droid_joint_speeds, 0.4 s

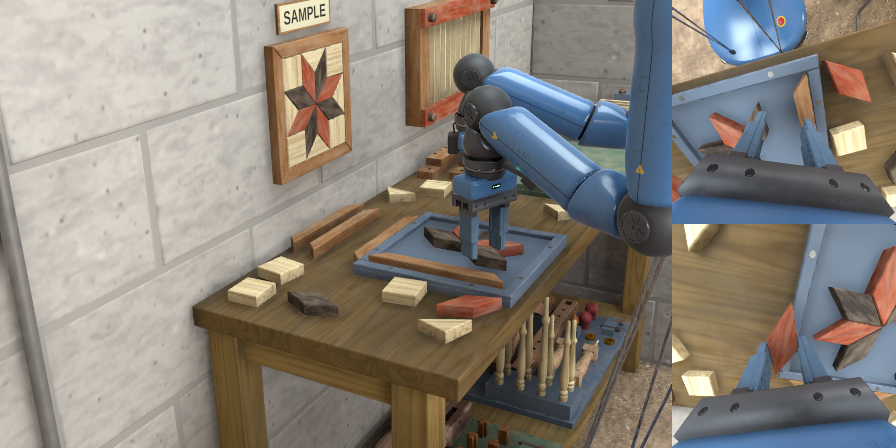R joints -13 7 105 0 -112 -8, 462 -129 74, 0 0 -100, -35 94 0, 39. L joints -24 -8 121 0 -112 -1, 349 94 68, 0 -1 -100, 43 90 0, 49. Torso joints 724. Base. Camera -103 1246 580, 50 -79 -36, -85 -52 -4

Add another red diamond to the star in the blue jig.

[-0.60, 0.29, -0.40, 0.00, 0.11, -0.06, 0.63, 0.54, -0.27, 0.22, 0.00, 0.03, 0.61, 0.48, 0.000, 0.000, 0.000, 0.000]
